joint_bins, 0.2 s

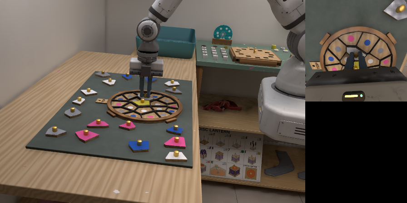R joints -10 38 110 0 32 86, 553 91 35, -1 0 -100, -97 -25 1, 12. Torso joints 511. Camera 269 1085 447, 23 -89 -39, -96 -28 7

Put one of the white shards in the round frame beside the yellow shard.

128 128 128 128 128 128 57 128
